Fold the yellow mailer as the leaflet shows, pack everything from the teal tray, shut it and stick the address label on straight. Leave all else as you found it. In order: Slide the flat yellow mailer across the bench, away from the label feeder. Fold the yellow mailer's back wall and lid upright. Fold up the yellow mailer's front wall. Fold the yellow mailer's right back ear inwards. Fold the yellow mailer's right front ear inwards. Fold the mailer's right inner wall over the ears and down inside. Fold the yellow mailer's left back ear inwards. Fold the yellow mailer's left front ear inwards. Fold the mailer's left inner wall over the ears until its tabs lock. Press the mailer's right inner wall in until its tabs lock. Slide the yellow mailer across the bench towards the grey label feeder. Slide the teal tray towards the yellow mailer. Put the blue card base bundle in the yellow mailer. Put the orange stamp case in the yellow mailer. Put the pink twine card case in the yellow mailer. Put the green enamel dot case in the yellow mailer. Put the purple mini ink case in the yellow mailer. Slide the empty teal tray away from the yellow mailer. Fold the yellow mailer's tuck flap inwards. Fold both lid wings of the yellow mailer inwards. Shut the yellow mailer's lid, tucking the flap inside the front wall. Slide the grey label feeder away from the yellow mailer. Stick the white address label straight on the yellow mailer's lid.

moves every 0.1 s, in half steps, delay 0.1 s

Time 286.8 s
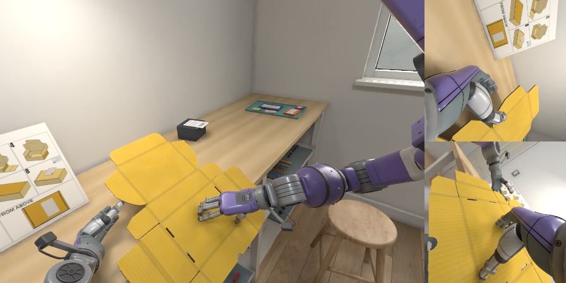C527 R501628370456583535410460481096t515487623i521605624m504607625r487607622e612607388 L432604358536489593572439465053t515487624i521419625m504419625r488419622e491597257

L506500511499504502500
L519500528496512505500
L531500546492518508500
L537500557490522509500
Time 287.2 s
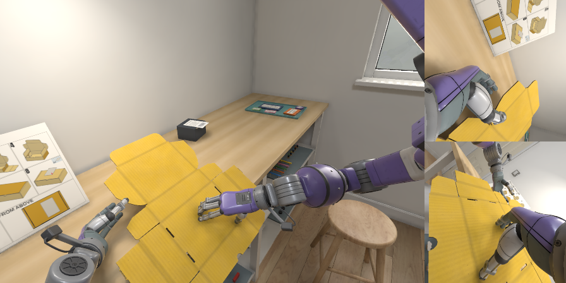C527 R501628370456583535410460481096t515487623i521605624m504607625r487607622e612607388 L435604362541492591571440462053t515487624i521419625m504419625r488419622e491596259

L540500558488522508500
Rt502504501 L536498552491520507500
R498506504495500496500 L527496538491516505500
R496506505490500487500 L517494522491512501500
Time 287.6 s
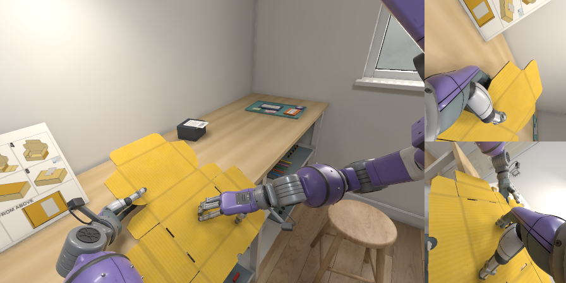C527 R501628370456583534410461481096t515487623i521605624m504607625r487607622e612607388 L444603373555501584568441456053t515487624i521419625m504419625r488419622e489593269

R493504506484500480500m501496501 L508496508496510505500
R491504507479500474500 L504504500503512514500
R490506509475500468500 L504510495507514520500
R492508509474500465500e453462524 L507514494507516525500i500501500
